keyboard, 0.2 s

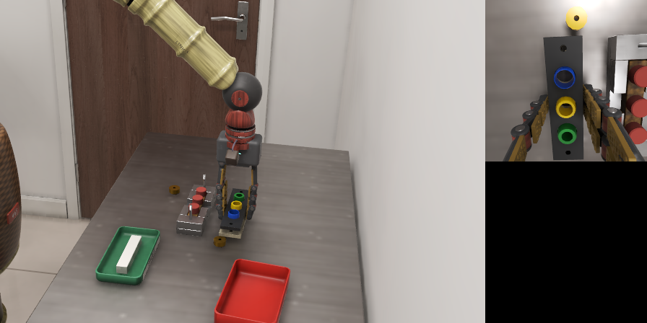R 24 716 1201, 0 100 0, -99 0 15, 47. Camera 747, 2 45 90, 100 -5 0

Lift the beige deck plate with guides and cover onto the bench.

> f5 x6
